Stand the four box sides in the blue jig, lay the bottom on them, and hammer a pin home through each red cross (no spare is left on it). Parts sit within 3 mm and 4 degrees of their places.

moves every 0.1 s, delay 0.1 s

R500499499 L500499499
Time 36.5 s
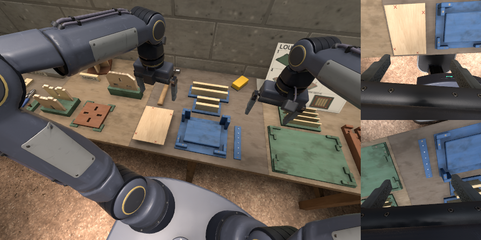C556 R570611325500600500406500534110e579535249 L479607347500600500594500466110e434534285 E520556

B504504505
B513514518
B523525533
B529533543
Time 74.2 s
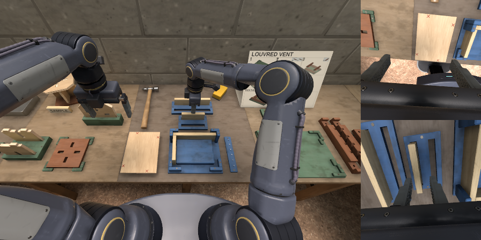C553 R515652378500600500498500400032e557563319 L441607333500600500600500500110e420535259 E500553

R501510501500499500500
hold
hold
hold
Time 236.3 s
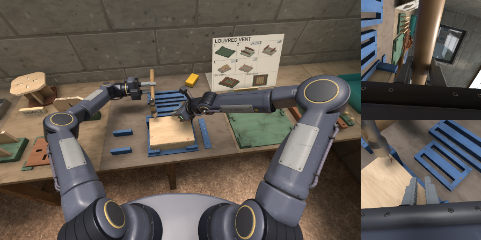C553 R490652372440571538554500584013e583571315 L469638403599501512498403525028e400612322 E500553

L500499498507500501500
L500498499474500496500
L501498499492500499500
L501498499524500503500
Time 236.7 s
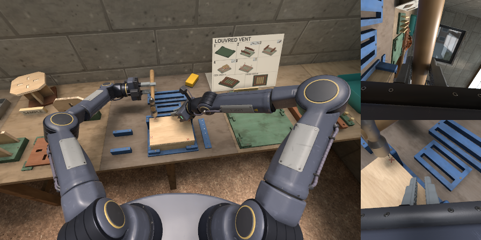C553 R490652372440571538554500584013e583571315 L469638403599500512497403525028e400612322 E500553

L500499498507500501500
L500498498474500496500
L501497499491500499500
L501498499524500503500
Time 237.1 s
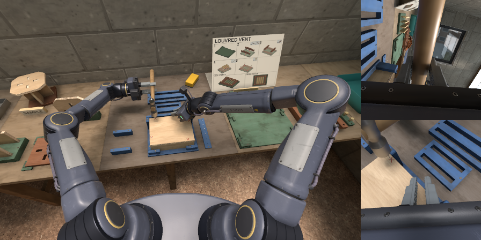C553 R490652372440571538554500584013e583571315 L469638403599500512497403524028e400611322 E500553

L501499499506500501500e499508500
L500499498474500496500
L501498499492500499500
L501498499524500503500
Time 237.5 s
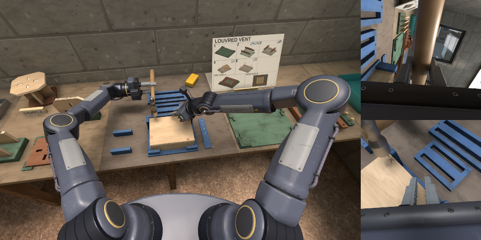C553 R490653372440571538554500584013e583571315 L469639403599501512497403525028e400613322 E500553

L501498499506500500500
L500498498473500496500
L500498498491500499500
L501498498523500503500
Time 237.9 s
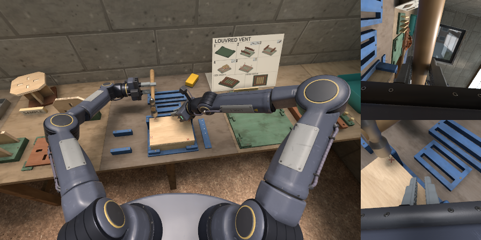C553 R490653372440571538554500584013e583571315 L469639403599501512497403524028e400613322 E500553

L501499499506500501500
L500498499474500496500
L500497499492500499500
L501497498523500503500
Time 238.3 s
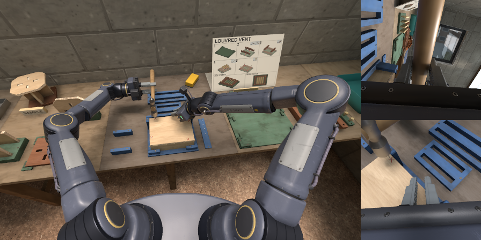C553 R490653372440571538554500584013e583571315 L469639403599500512497403525028e400613322 E500553

L501495498506500501500
L501491497469500496500
L501491497467500495500
L502495498485500498500
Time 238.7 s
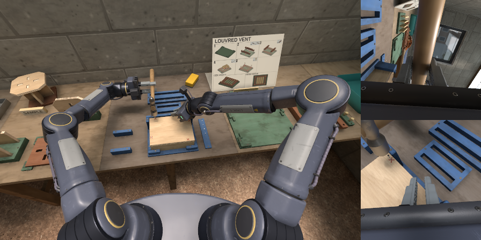C553 R490653372440571538554500584013e583571315 L469636403599501512497405531028e400610322 E500553

hold
hold
L500503499500500499500
L500507499504500500500
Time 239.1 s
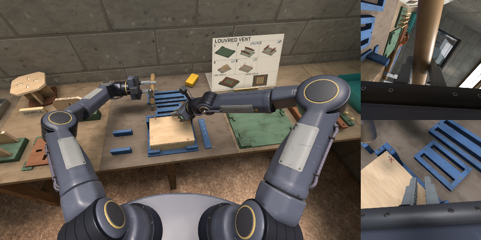C553 R490653372440571538554500584013e583571315 L469636403599501512497406535027e400610322 E500553

L500506499524500503500
L500500498537500505500
L500498498507500501500
L501497498474500496500
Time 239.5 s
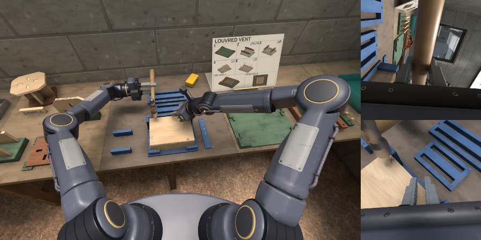C553 R490653372440571538554500584013e583571315 L469638403599501512500400502028e399613322 E500553

L501498499492500499500
L501499499523500503500
L501498498507500501500
L501496498474500496500
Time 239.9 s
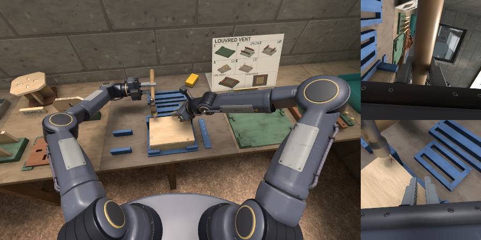C553 R490653372440571538554500584013e583571315 L469639403599500512500400502027e399613322 E500553

L501497499492500499500
L500501499524500503500
L500498498506500500500
L501494497473500496500
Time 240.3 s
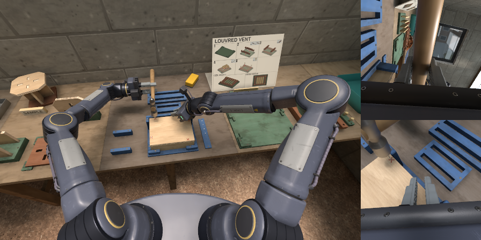C553 R490653372440571538554500584013e583571315 L469639403599500512500400501027e399612322 E500553

L501496498491500499500
L500503500524500503500
L500499499507500501500
L502492497473500496500
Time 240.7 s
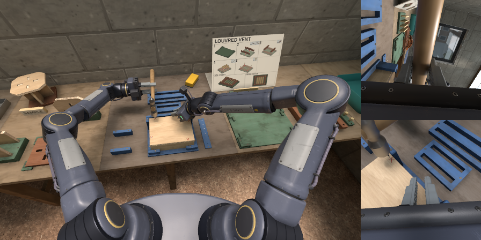C553 R490653372440571538554500584013e583571315 L469639403599500512500400501027e400612322 E500553

L501495498491500499500
L500505500524500503500
L500500499507500501500
L502489496474499496500
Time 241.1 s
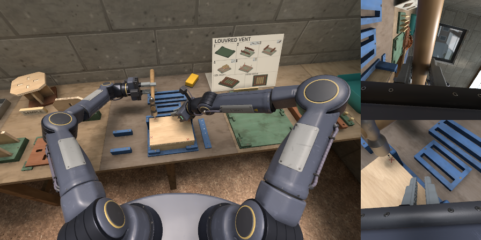C553 R490653372440571538554500584013e583571315 L469639403599500512500400502027e399612322 E500553

L501494498491500499500
L499508501523500503500
L500501499507500501500
L502484494474500496500e497490498
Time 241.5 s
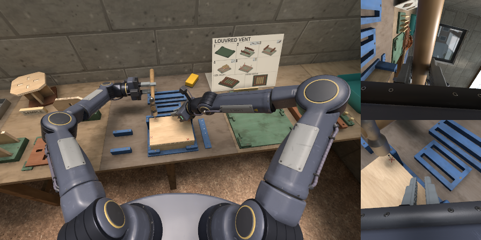C553 R490653372440571538554500584013e583571315 L469639403599500513500400502027e399612322 E500553

L502493497491500499500
L499512502523500503500
L500502499507500501500
L503480493474500496500
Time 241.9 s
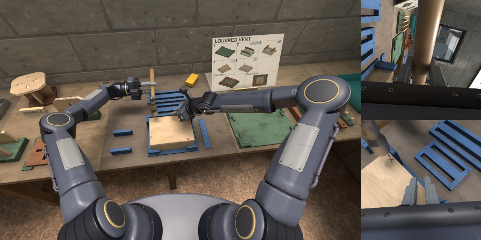C553 R490652372440571538554500584013e583571315 L469639402599500512500400503027e399612321 E500553

L501492497492500499500
L498515503523500503500
L500503500506500501500
L504476492474500496500
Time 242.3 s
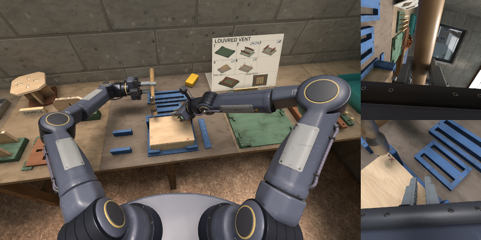C553 R490652372440571538554500584013e583571315 L469639402599501512500400503027e399611321 E500553

L502491496492500499500
L497523505524500503500
L497521506507500501500
L501493500471500496500
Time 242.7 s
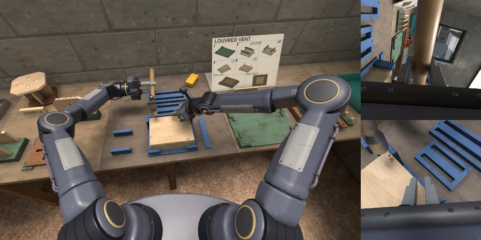C553 R490652372440571538554500584013e583571315 L469640403599500512500400503027e400613322 E500553

L502484496469500496500
hold
hold
hold
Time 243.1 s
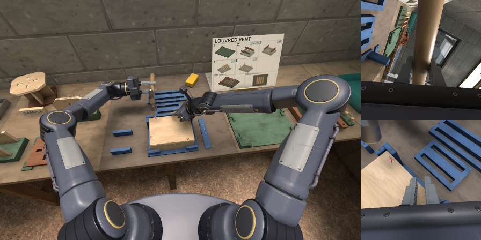C553 R490652372440571538554500584013e583571315 L469637402599501512496406534027e399609322 E500553

L505477489498500500500
L508466483501501500500
L502498493522501503500
L495539509537501505500
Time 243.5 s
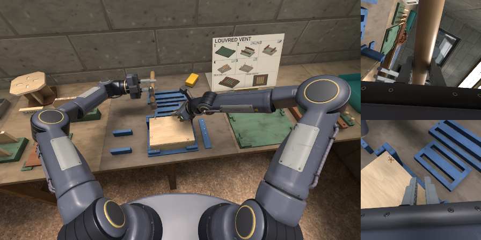C553 R490652372440571538554500584013e583571316 L471629398599501512497405530027e397605319 E500553

L498510502509500500500
L507457486474500496500
L502484492492500500500
L495538509523501503500
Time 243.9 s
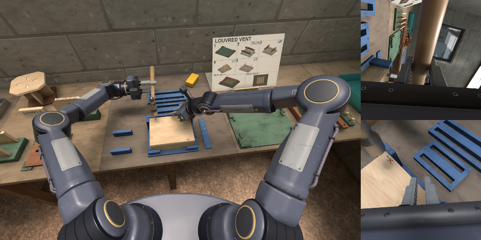C553 R490652372440571538554500584013e583571315 L471627397599501511498403524027e396603318 E500553

L498518504507500500500
L507463487477499497500e490470489
L503483492493500500500e495491495
L495538508523501503500
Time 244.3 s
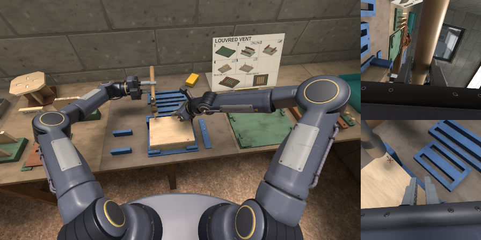C553 R490652372440571538554500584013e583571315 L471628397599501512498403523027e395604318 E500553

L498518504506500500504
L506461488475499497500
L503481492492500500504
L495539508523501503500
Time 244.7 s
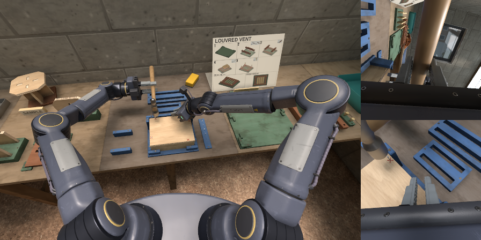C553 R490652372440571538554500584013e583571315 L471628397599501512498403524027e395604318 E500553

L498517503506500500504
L506462488476499497500
L503481492492500500504
L496538508522501503500
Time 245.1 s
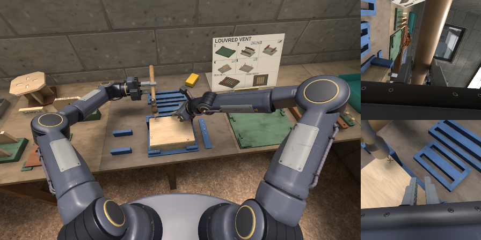C553 R490652372440571538554500584013e583571315 L471628396599501512498403523027e395604318 E500553

L498518504506500500504
L506462487475499497504
L503482491492500500500
L495542510523500503500
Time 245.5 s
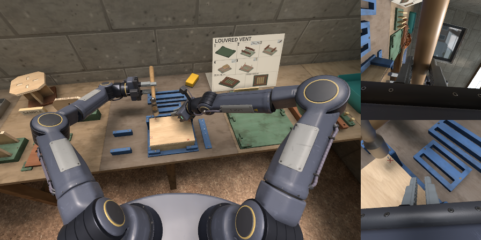C553 R490652372440571538554500584013e583571315 L471628396599501511498403524027e395604317 E500553

L494543516507500500504
L499498506472500496500
L502481498470500497500
hold
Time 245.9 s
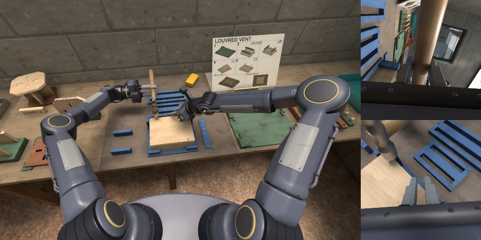C553 R490653372440571538554500584013e583571315 L469638400599501511497404529026e398609321 E500553

L501499499497500500500
hold
L501498499498500499500
hold
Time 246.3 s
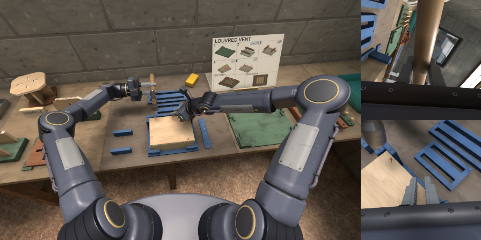C553 R490653372440571538554500584013e583571315 L470637400599501511498406533026e399609321 E500553

hold
L504477489499501499490
L507457480498502499500
L508445474498503500500
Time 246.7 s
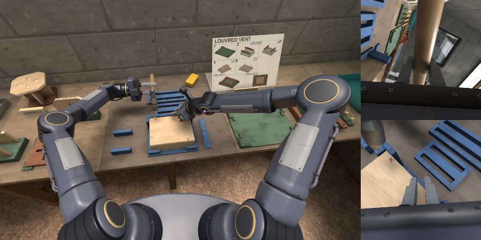C553 R490653372440571538554500584013e583571315 L471631398599500511496406534026e396603318 E500553

L507457478501503500500
L499506497514502500500e500514504
L491561517527501501500e510558519
L487591528533500502500
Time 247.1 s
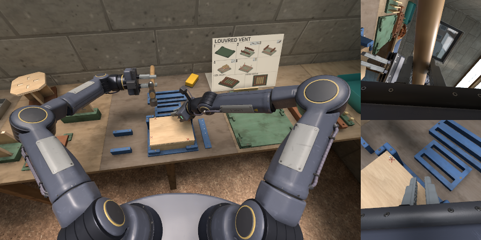C553 R490652373440571538554500584013e583571316 L471625394600501507499402521026e395607319 E500553

L496539511513500501500
L507466487486500499500
L512419472472500499500
L510435477475500498500
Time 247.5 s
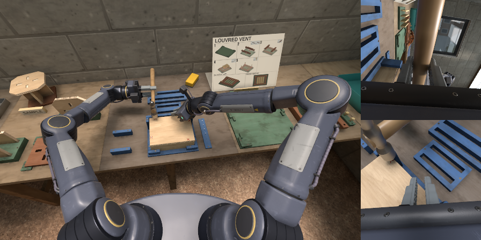C553 R490652372440571538554500584013e584570315 L471631395600500507499401514026e394602316 E500553

L499505500501500500500
L490569522526501501500
L489579524528500501500
L500511502502499500500
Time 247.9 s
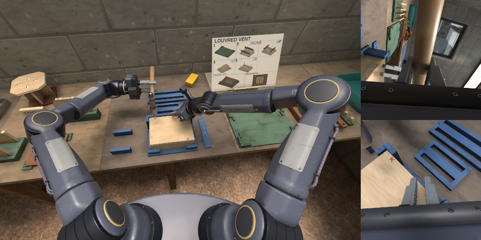C553 R490652372440571538554500584013e584571315 L469639397600500506500400504026e399615321 E500553

L509442479478499499500
L513412470470500499500
L505468487487501499500
L495540512515501501500
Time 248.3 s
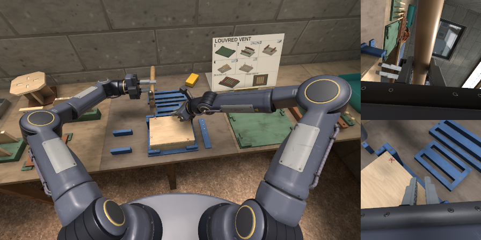C553 R490652372440571538554500584013e583571316 L472619391600500508498404529025e393597315 E500553

L487590528532500501500
L494550514517500500500
L505472488488500499500e490482491
L512420472472500500500
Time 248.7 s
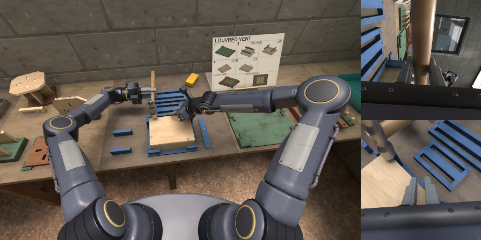C554 R490652372440571538554500584013e584570314 L470641397600499507499400505026e396611318 E500553

L510433477475500499500
L500506500501500500500
L490572522527500501500
L489578523528500501500
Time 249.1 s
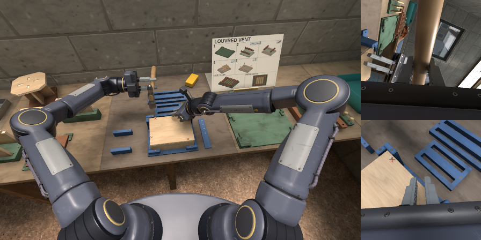C553 R490652373440571538554500584013e583571316 L471630394600501507500401517025e395610319 E500553

L501502500500500499500
L510436477476500499500
L512416471471500499500
L503482491492500500500
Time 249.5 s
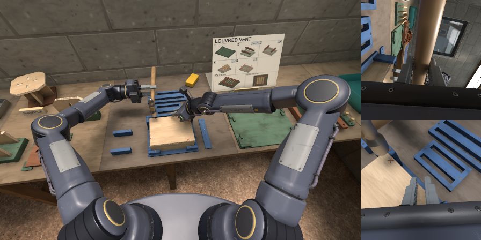C553 R490652372440571538554500584013e583571315 L472626391600500507499402522025e392598314 E500553

L492555517521501501500
L487589528532501502500
L497530508509500500500
L509452482481499499500
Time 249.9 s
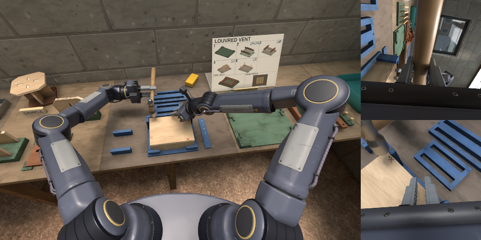C553 R490653372441571538554500584013e584571315 L469644397600500506500400500026e397615319 E500553

L513409468469499499500
L511428474472500498500
L505471489
L501495499497501499500
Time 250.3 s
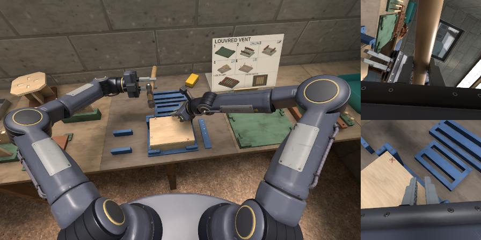C553 R490652372440571538554500584013e583571316 L473617388600501508498406535025e391593312 E500553

hold
hold
L506499490499497500500e492500492
L513502479500493500500e485496483
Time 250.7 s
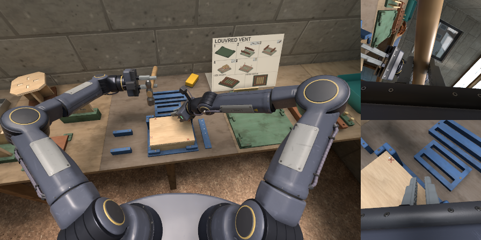C553 R490653372440571538554500584013e583571315 L473617388600500507498406535025e390593311 E500553

L506523490508494501500
L491549516519498503500
L480568537526500504500
L479571541526500503500
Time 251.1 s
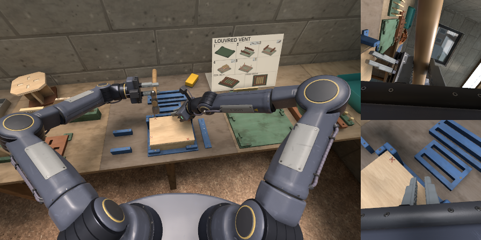C553 R490652373440571538554500584013e583571316 L473630389599501513499401516025e390606314 E500553

L490536519512499502500
L508480486491499499500
L519439463479500498500
L522427457473500496500
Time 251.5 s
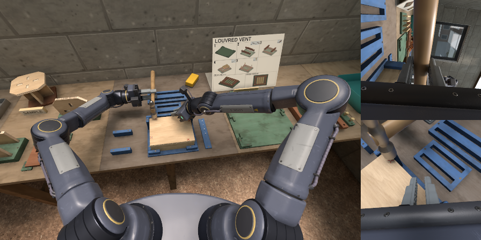C553 R490652372440571538554500584013e583571315 L471637392599500514499400509025e389605312 E500553

L514453472481500497500
L498508504503501500500
L483554532521501503500
L478572542527500504500
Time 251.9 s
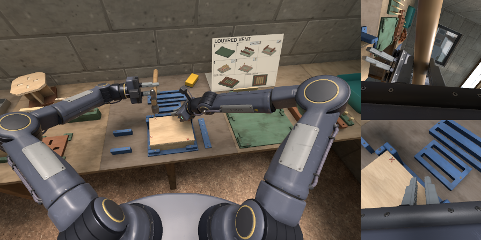C553 R490652373440571538554500584013e583571316 L473628388599501514498402520024e389604313 E500553

L486550527519499502500
L503495495497499499500
L516449469482499499500
L521426457474500497500
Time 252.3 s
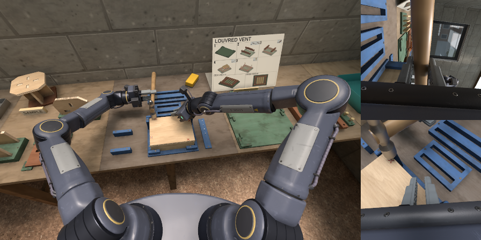C553 R490652372440571538554500584013e583571315 L471639393599500514499400508025e389606312 E500553

L517443466477501497500e490454478
L502496497498501499500e500503501
L486546527518501502500
L478571541527500503500
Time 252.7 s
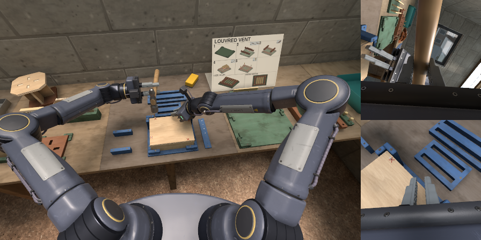C553 R490652373440571538554500584013e583571316 L474627386599501514498403522024e388603312 E500553

L482560534523500503500
L499507502502499500500
L515456473483499499500
L521429457475500497500
